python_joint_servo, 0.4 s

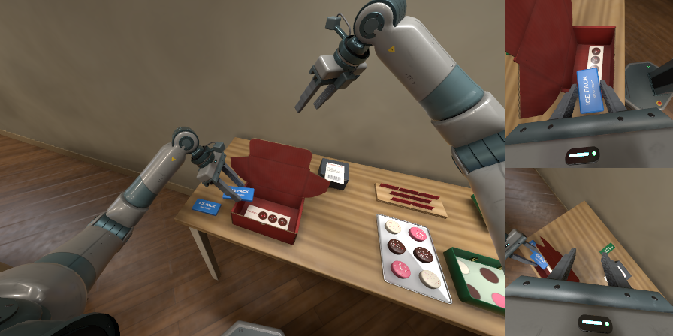R joints 86 24 -55 92 -106 96 27, 722 -67 394, 37 31 -87, 57 -82 -5, 63. L joints 36 32 -26 112 -104 98 -37, 554 135 129, 2 -57 -82, -100 -4 0, 56. Torso joints 787. Base. Camera 138 14 666, 71 12 -70, 17 -99 0
right.servo_j([1.494, 0.425, -0.961, 1.606, -1.846, 1.679, 0.469])
right.gripper.move(0.063)
left.servo_j([0.625, 0.556, -0.454, 1.955, -1.815, 1.716, -0.646])
left.gripper.move(0.056)
torso.move(0.787)
base.move(0.000, 0.000, 0.000)

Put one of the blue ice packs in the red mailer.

right.servo_j([1.538, 0.313, -1.028, 1.195, -1.980, 1.588, 0.389])
left.servo_j([0.732, 0.433, -0.644, 1.914, -1.800, 1.708, -0.678])
left.gripper.move(0.055)
